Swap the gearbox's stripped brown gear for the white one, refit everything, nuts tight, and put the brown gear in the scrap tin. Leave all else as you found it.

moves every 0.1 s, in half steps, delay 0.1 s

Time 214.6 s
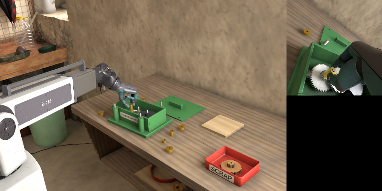C525 R470668587506600503589493545000t515536621i516562622m507532570r492528564l483531557e435616546

R503502500494500513500t500501500i500499500r500500499l501500500
R503500500495500509500t500499500i500501500r499500500l500500501
Rr499500500l500500501
Rt501499499i500501500r499500500
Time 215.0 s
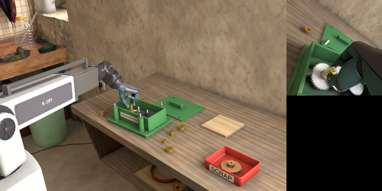C525 R470668587500600500589500545000t515535622i515565623m507532570r492528564l483531557e438614548

R503498500t501499500r500500499
R503476500t500496500i499504500
R505454497t500490500i500508500m500502505r500501505l500500506
R521454481t500488500i500509500m500501507l500500505
R541464464500498500500i500506500m499502512r500501505l500501510
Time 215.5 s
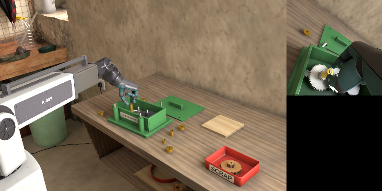C525 R471663586500600500589500545004t515531621i515568623m507532571r492528566l483531558e438610547

R563482444t500495501m499502507r499502508l500501505
R580498427m500503506
R587508419500498500500m500501503r499502505l500501502
R587510419m500501503l500501505
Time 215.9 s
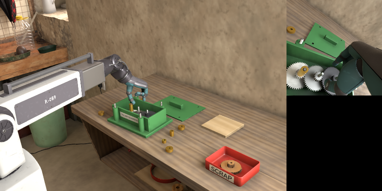C525 R483658575500600500589500546018t515522622i515574623m506535581r491530575l482532565e449606537

R588510420
R588514420500498500500m500501503r500500501l500501502
R583526423l500500502
R575542430
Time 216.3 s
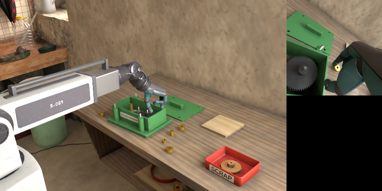C525 R502661557500600500588500548019t515521622i515574623m506536585r491532578l482532569e464608521

R553560453498500499500
R529568475
R511552491
R503528497
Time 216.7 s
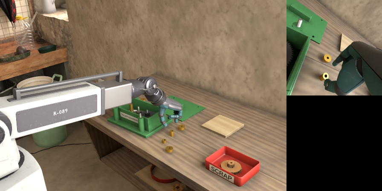C525 R514671546500600500588500548019t515521622i515574623m506536586r491532579l482532570e474618512

R502512501
hold
hold
hold
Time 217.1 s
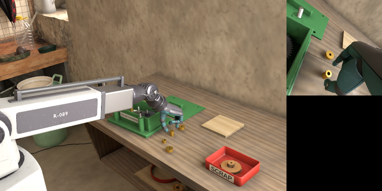C525 R515676546500600500588500548019t515521622i515574623m506536586r491532579l482532570e475621512

R500518500t500504500i500497500
R500534500t500508500i500493500
R500526500t500511500i500490500
R500508500500498500500t500512500i501489499
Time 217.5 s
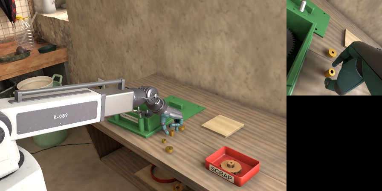C525 R514680546500600500588500548014t515525622i515572623m506536586r491532579l482532570e475624512

Rt500507500i501490499
Rt500504498i500495499r500499498
Rt501509496i501491498m500499497r500499496l501500498
Rt502515494i502487497m500498496l501499496
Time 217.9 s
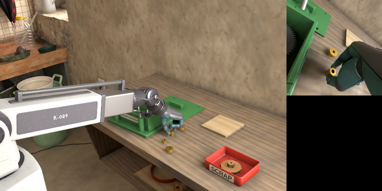C525 R514681545500600500587500549001t515533622i516562622m506536586r491531578l482532570e475625512

Ri502486496m500498496r500499496l502499496
Rt501515495i502485496m500498496r500499496l502499496
Rm500498496r500499496l501500496
Rm500499496r500499496l501499496
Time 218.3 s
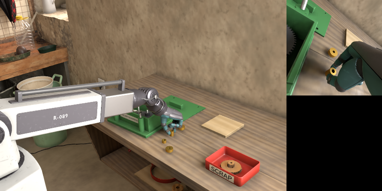C525 R514681545500600500587500549000t515534622i516561622m507534582r491530575l483531565e475625512

R502498501t502515494m500499496r500499496l501499496
R502486501m500499496r500499496l501500496
R500470500m500499496r500499496
R497446503i502487496m500499496r500499496
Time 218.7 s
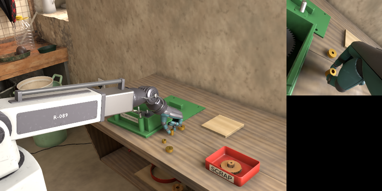C525 R514680546500600500587500549000t515534622i516560622m507533577r491529571l484530560e475624512

R492426509t503516494m500499496r500500496l500500498
R475420526500502500500m500500496r500500496
R454430545
R438452561500502500500m500501498r500500496
